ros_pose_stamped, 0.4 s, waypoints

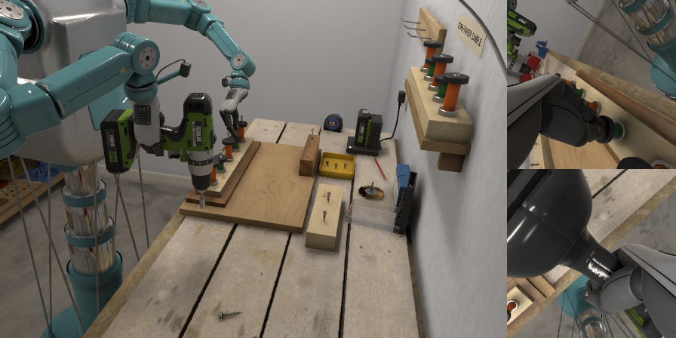R 346 -182 257, -8 73 -68, 7 -67 -74, 0, tips 20 57 110, 21 45 88, 5 37 79. L 388 268 116, 23 -6 -97, 26 97 1, 0, tips 15 -39 124, 21 -47 124, 4 -52 125. Base. Camera 748 -1034 648, -20 88 -44, 97 24 3
right_pose: {position: {x: 0.3460, y: -0.1824, z: 0.2566}, orientation: {x: -0.914, y: -0.050, z: 0.024, w: 0.402}}
right_gripper: {position: 0.0000}
right_thumb: {thumb_x: 0.0201, thumb_y: 0.0573, thumb_z: 0.1101}
right_index: {index_x: 0.0210, index_y: 0.0445, index_z: 0.0881}
right_middle: {middle_x: 0.0052, middle_y: 0.0371, middle_z: 0.0789}
left_pose: {position: {x: 0.3881, y: 0.2682, z: 0.1164}, orientation: {x: 0.130, y: 0.984, z: -0.012, w: 0.120}}
left_gripper: {position: 0.0000}
left_thumb: {thumb_x: 0.0153, thumb_y: -0.0392, thumb_z: 0.1244}
left_index: {index_x: 0.0210, index_y: -0.0468, index_z: 0.1245}
left_middle: {middle_x: 0.0042, middle_y: -0.0522, middle_z: 0.1253}
base: {forward: 0.0000, left: 0.0000, turn_left: 0.000}

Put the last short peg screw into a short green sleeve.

right_pose: {position: {x: 0.3456, y: -0.1836, z: 0.2607}, orientation: {x: -0.918, y: -0.054, z: 0.015, w: 0.393}}
right_thumb: {thumb_x: 0.0295, thumb_y: 0.0859, thumb_z: 0.0846}
right_index: {index_x: 0.0199, index_y: 0.0353, index_z: 0.0780}
right_middle: {middle_x: 0.0057, middle_y: 0.0349, middle_z: 0.0687}
left_pose: {position: {x: 0.3880, y: 0.2681, z: 0.1154}, orientation: {x: 0.131, y: 0.984, z: -0.012, w: 0.121}}
left_gripper: {position: 0.0132}
left_thumb: {thumb_x: 0.0153, thumb_y: -0.0302, thumb_z: 0.1245}
left_index: {index_x: 0.0219, index_y: -0.0617, index_z: 0.1255}
left_middle: {middle_x: 0.0042, middle_y: -0.0633, middle_z: 0.1252}
base: {forward: 0.0000, left: 0.0001, turn_left: 0.000}
